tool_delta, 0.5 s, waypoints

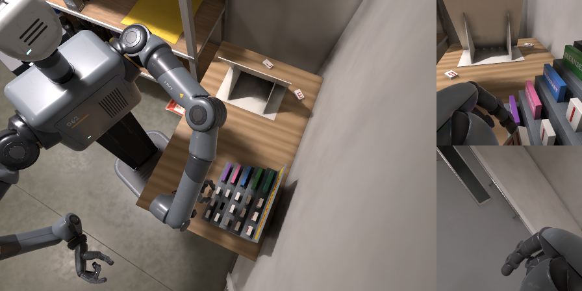R -395 1029 -130, 93 21 -29, -26 -14 -95, 23, tips 16 19 123, 26 74 125, 6 44 75, -13 40 67. L -33 1024 142, 53 84 -15, -24 -3 -97, 13, tips 16 -26 123, 25 -67 124, 6 -45 64, -14 -42 56. Base. Camera 1145, 0 95 31, 100 0 0

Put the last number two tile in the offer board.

R500500500500500500501t500500500i500500500m500500499r500500500 L527524526488543492487t502489497i499512497m500500500r500500501 B500500500
